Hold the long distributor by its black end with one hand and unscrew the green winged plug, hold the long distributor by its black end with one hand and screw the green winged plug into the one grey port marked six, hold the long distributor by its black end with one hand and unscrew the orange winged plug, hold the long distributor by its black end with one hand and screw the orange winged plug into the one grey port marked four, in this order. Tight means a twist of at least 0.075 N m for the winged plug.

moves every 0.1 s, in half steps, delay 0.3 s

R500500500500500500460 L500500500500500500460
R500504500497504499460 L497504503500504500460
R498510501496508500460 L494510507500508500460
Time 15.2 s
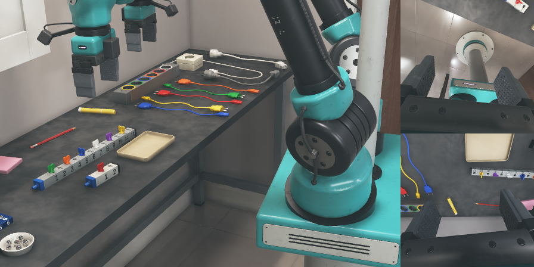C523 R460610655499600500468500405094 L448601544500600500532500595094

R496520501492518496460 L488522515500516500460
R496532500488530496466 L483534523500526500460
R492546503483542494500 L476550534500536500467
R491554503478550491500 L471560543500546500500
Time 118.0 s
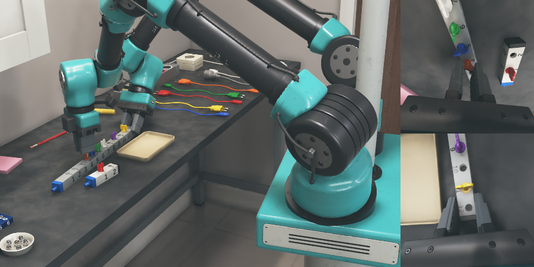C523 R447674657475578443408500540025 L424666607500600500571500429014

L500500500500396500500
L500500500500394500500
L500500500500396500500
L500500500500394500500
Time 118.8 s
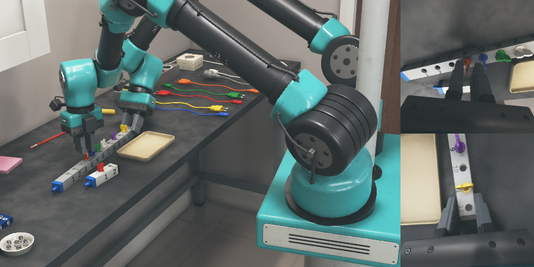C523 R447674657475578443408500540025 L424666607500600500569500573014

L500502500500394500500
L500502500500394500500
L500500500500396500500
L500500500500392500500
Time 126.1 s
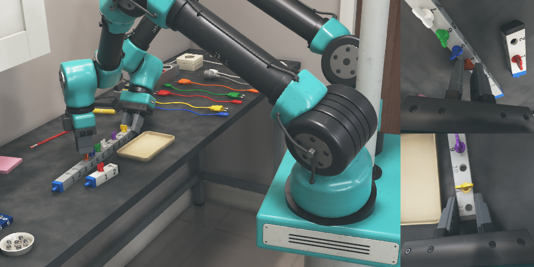C523 R447674657475578443408500540025 L424666607500600500545500411014

L500500500500396500500
L500500500500396500500
L500500500500394500500
L500500500501394502500
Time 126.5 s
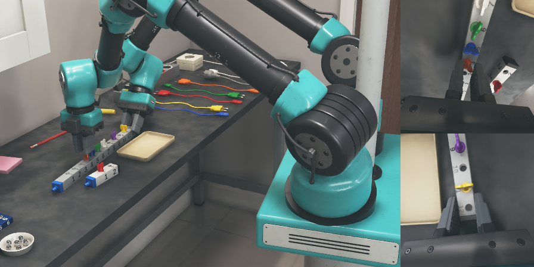C523 R447674657475578443408500540025 L424666607500600500596500471014

L500500500501396502500
L501500502500396500500
L500500500500396500500
L500500500500394500500
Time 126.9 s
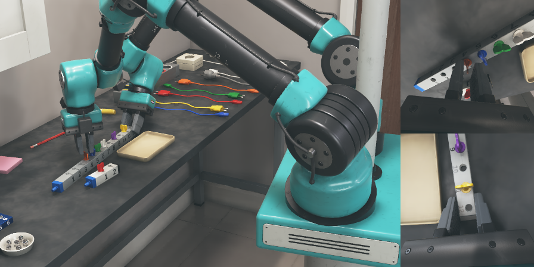C523 R447674657475578443408500540025 L424666607500600500588500547014

L500500500502394499500
L500502500502394499500
L500500500500394500500
L500500500500394500500
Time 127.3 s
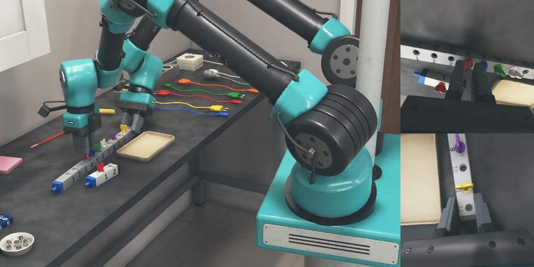C523 R447674657475578443408500540025 L424666607500600500528500596014

L500500500500394500500
L500500500500396500500
L500500500500392500500
L500500500500394500500
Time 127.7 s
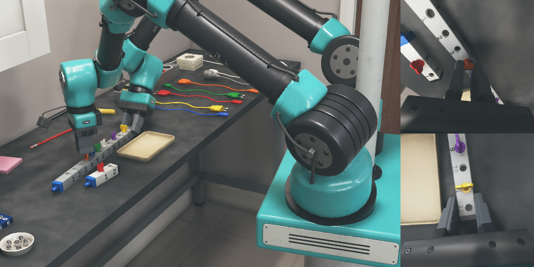C523 R447674657475578443408500540025 L424666607500600500451500587014

L500500500500398500500
L500502500500410500500
L500502500500438500500
L499506498500466500500
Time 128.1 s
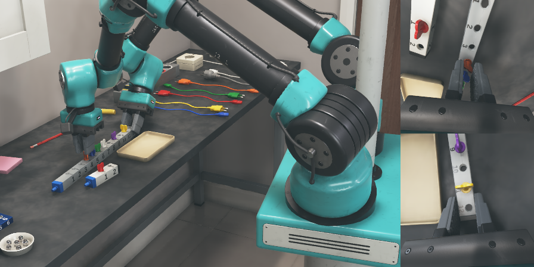C523 R447674657475578443408500540025 L424666607500600500403500526014

L500514500
L500516500
L500510500
hold
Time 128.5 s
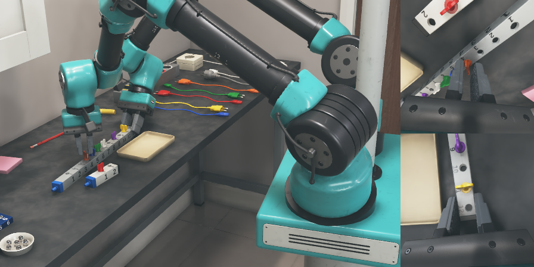C523 R447674657475578443408500540025 L424666606500600500403500477014

hold
L500500500500500500493
L501500502501500502485
hold
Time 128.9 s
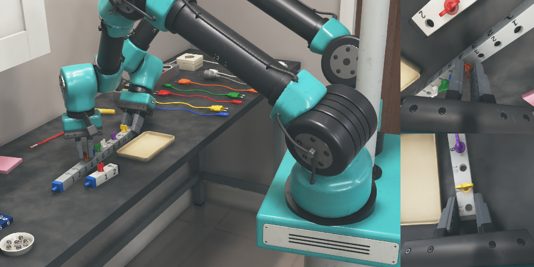C523 R447674657475578443408500540025 L424669606500600500403500476014

L500500500500500500500
hold
L500500500500504500500
L500500500500526500500
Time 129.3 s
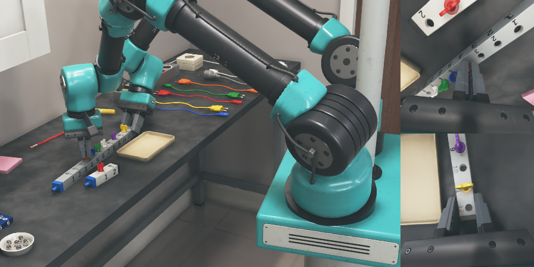C523 R447674657475578443408500540025 L424669607500600500403500476002

L500500500500552500500
L500500500500578500500
L500500500498596501500
L500500500498604501500
L500500500499606498500
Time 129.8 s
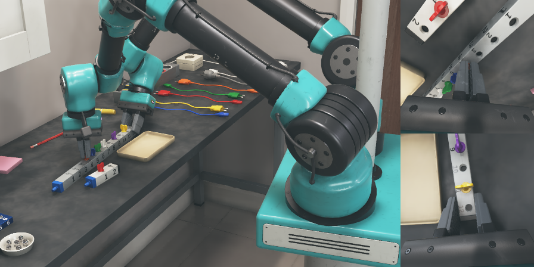C523 R447674657475578443408500540025 L424669607500600500400500496002

L500500500499608498500
L500500500500608500500
L500500500500604500500
L500500500498606501500
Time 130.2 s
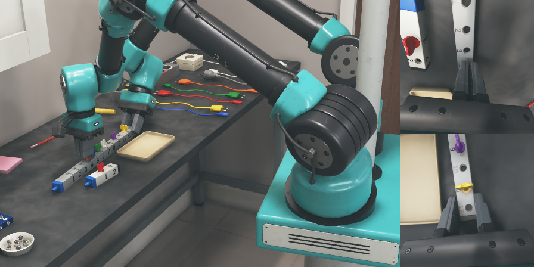C523 R447674657475578443408500540025 L424669607500600500424500565002

L500500500498604501500
L500500500500606500500
L498500501500606500500
L498500501500604500500
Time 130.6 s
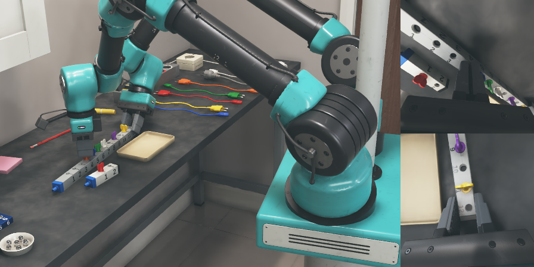C523 R447674657475578443408500540025 L424669607500600500494500600002

L500500500500604500500
L500500500500606500500
L500500500500600500500
L500500500500582500500
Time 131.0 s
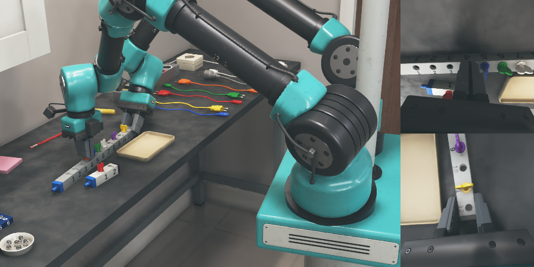C523 R447674657475578443408500540025 L424669607500600500567500574002

L500500500500562500500
L500500500500536500500
L500500500501516502512
L500500500501506502500
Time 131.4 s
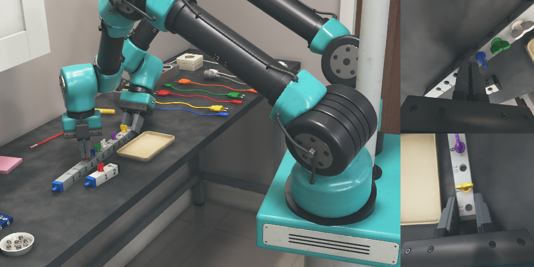C523 R447674657475578443408500540025 L424669607500600500599500512002

L500500500500502500500
hold
L500496500
L500486500
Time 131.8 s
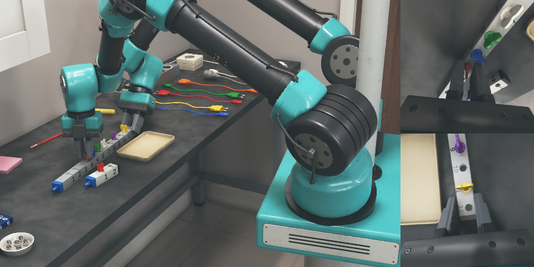C523 R447674657475578443408500540025 L424669607500600500600500494014

L500482500500486500500
L500488500500456500500
L500496500500428500500
L500500500500408500500
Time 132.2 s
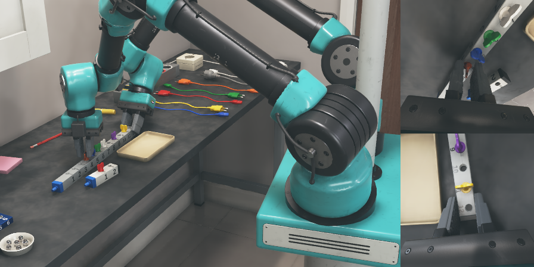C523 R447674657475578443408500540025 L424667607500600500600500494014

L500502500500398500500
L500500500500394500500
L500500500500392500500
L500500500500394500500
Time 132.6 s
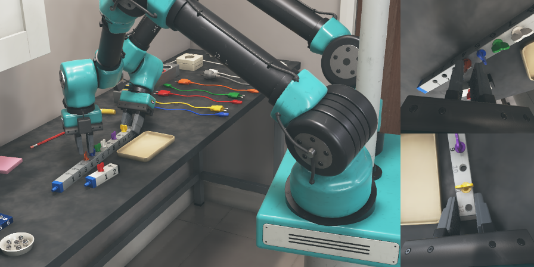C523 R447674657475578443408500540025 L424666607500600500591500541014

L500500500500396500500
L500500500500394500500
L500500500500394500500
L500500500501396502500
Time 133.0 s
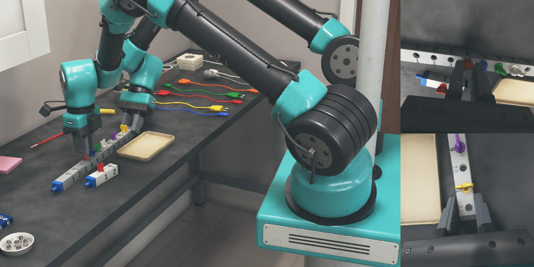C523 R447674657475578443408500540025 L424666607500600500534500594014

L500500500501396502500
L500500500502402499500
L500500500502414499500
L500502500500438500500
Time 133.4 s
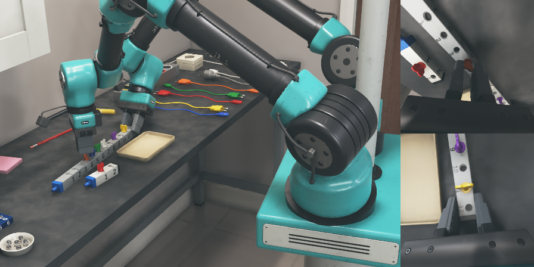C523 R447674657475578443408500540025 L424666607500600500457500590014

L500504500500460500500
L500510500500480500500
L500516500
L500514500
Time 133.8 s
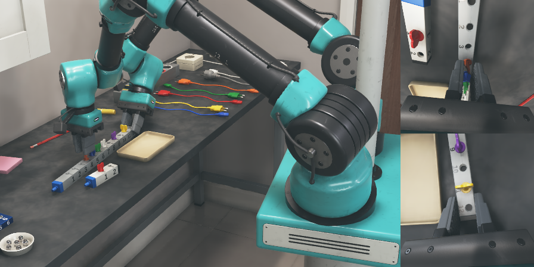C523 R447674657475578443408500540025 L424666607500600500412500548014

hold
hold
L500500500500500500493
L500500500500500500485
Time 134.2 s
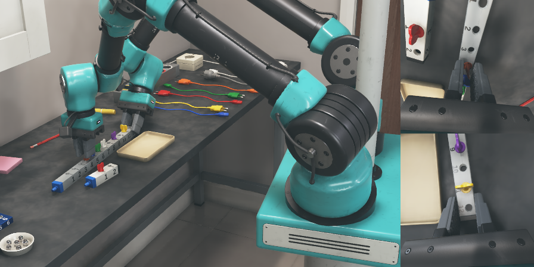C523 R447674657475578443408500540025 L424669607500600500408500540014

hold
hold
hold
L498500501500506500500
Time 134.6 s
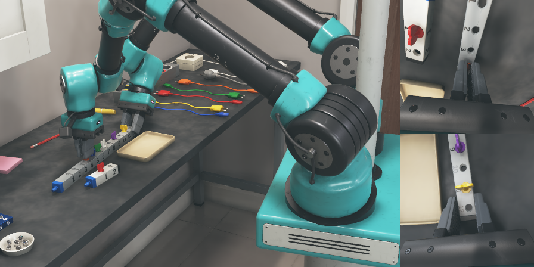C523 R447674657475578443408500540025 L424669607500600500408500540003

L498500501500536500500
L500500500500570500500
L500500500500590500500
L500500500498600501500
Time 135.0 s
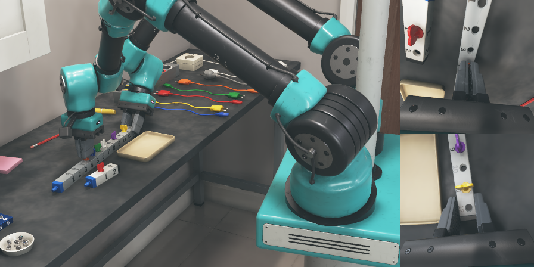C523 R447674657475578443408500540025 L424669607500600500409500541002

L500500500498606501500
L500500500500606500500
L500500500500606500500
L500500500500606500500
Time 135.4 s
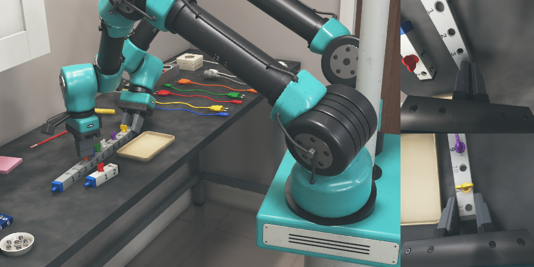C523 R447674657475578443409500540025 L424669607500600500451500587002

L500500500500608500500
L500500500500604500500
L500500500500604500500
L500500500500608500500
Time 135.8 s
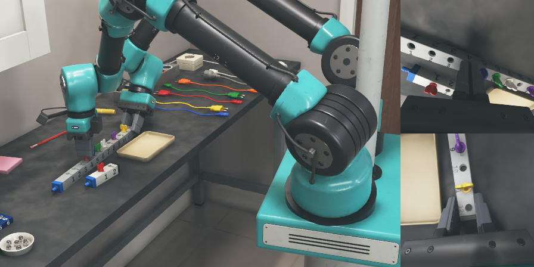C523 R447674657475578443408500540025 L424669607500600500528500596002

L500500500498602501500
L500500500498594501500
L500500500500572500500
L500500500500542500500
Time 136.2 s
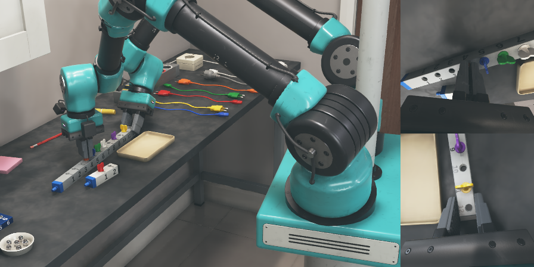C523 R447674657475578443408500540025 L424669607500600500588500548002

L500500500500518500500
hold
hold
L500500500500500500510
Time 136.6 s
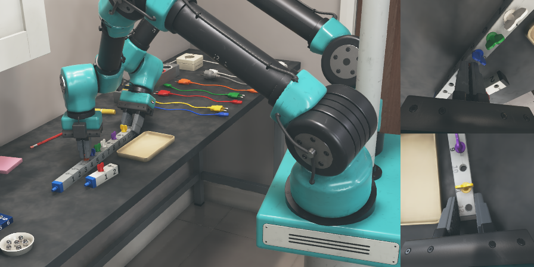C523 R447674657475578443408500540025 L424669607500600500600500498002

L500500500500500500509
hold
hold
hold
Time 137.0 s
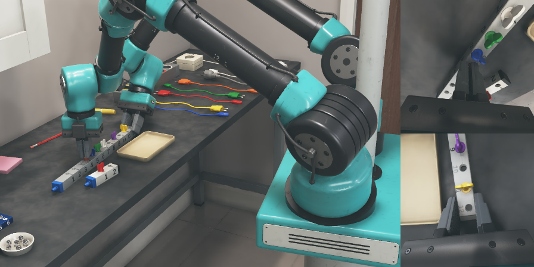C523 R447674657475578443408500540025 L424669607500600500600500495006

L500494500
L500484500
L504472494
L512466485500500500540
R499502498500502500500 L524464468500500500540
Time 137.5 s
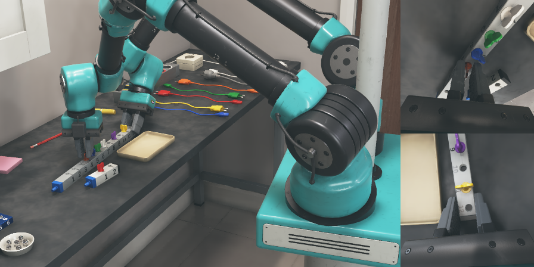C523 R447674657475578443408500540025 L424668607500600500600500495011

R499502496500504500500 L535464451499500498540
R498502494498510501500 L544464439499500498540
R497502492498514501500 L547468436500500500540
R498502490499516498500 L547468436500500500540
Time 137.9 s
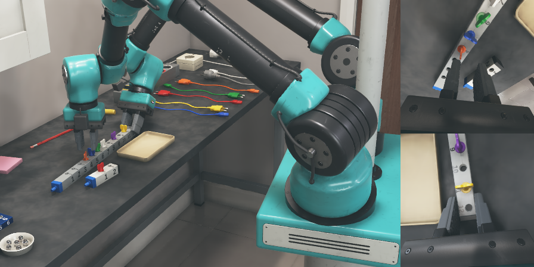C523 R447674657474578443409500541025 L428661602500600500600501495028

R498502488499514498500 L543470437500500500540
R497500492500510500500 L533476451500500500534
R498500494500508500500 L524484468
L513494484
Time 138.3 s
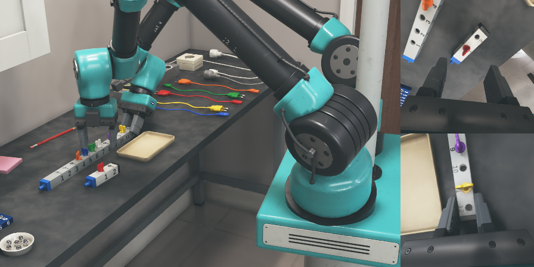C523 R446674655469578446413500550025 L438653588499600501600501495064

hold
L500500500
hold
hold
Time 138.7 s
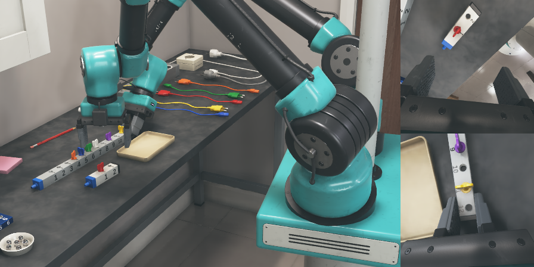C523 R446674654466578448416500554025 L442651582499600500600501495094

hold
R500500500498500501517
hold
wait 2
R501496502
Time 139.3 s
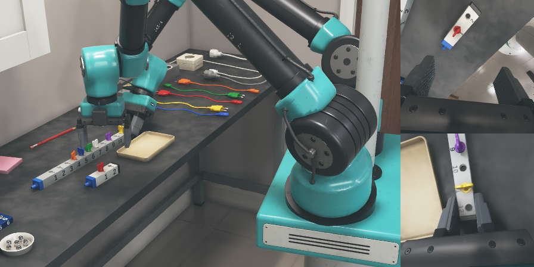C523 R446674654466578447416500554029 L442650582500600500600500495094

R505486507
R509472514
R513458519498500501500
R521450522498500501540
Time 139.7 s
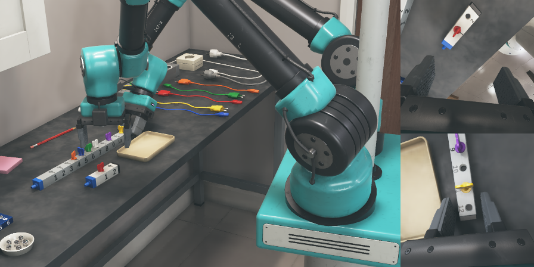C523 R446674654466578447416500554042 L442650582500600500600500495094

R532444522498500501540
R540444521498500501540
R550440520498500501540
R546448515
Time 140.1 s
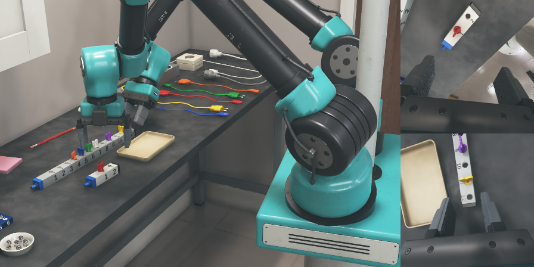C523 R449665658466577446416500554045 L442650582500600500600500495094

R533464509
R520480508
R508492504
hold
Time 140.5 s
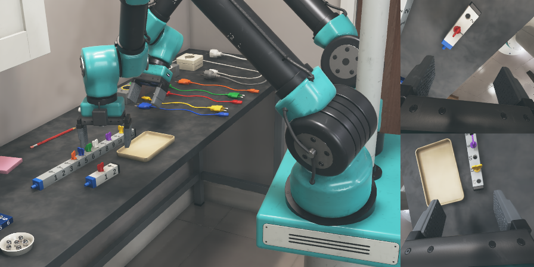C523 R459653663465577446416500554081 L442650582500600500600500495094

hold
hold
hold
hold
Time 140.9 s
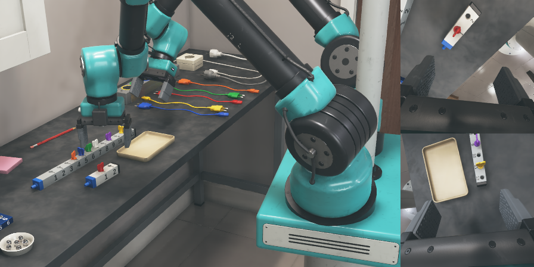C523 R461650663465577446416500554094 L442650582500600500600500495094

hold
hold
hold
hold
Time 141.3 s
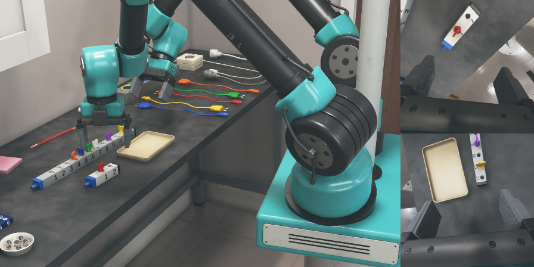C523 R461650663465577446416500554094 L442650582500600500600500495094

hold
hold
hold
hold
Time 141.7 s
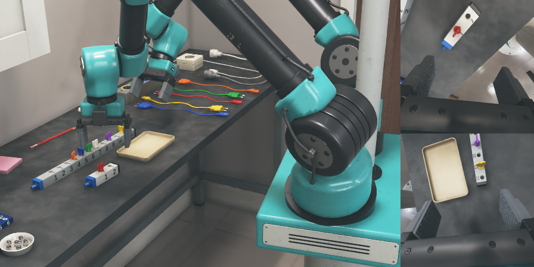C523 R461650663465577446416500554094 L442650582500600500600500495094

done
